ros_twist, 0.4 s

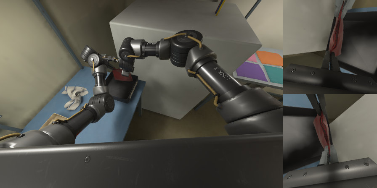R 647 75 172, 56 11 -82, 81 -28 51, 5. L 691 188 165, 37 -39 -84, -81 30 -50, 4. Base. Head -3 57. Camera 120 -3 672, 54 -3 -84, -5 -100 0

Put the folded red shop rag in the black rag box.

right_twist: {linear: {x: -0.002, y: 0.001, z: -0.020}, angular: {x: 0.00, y: 0.02, z: 0.00}}
right_gripper: {position: 0.002}
left_twist: {linear: {x: -0.002, y: 0.001, z: -0.014}, angular: {x: 0.00, y: 0.00, z: 0.00}}
left_gripper: {position: 0.002}
cmd_vel: {linear: {x: 0.000, y: 0.000}, angular: {z: 0.000}}
head: {pan: 0.00, tilt: 0.00}
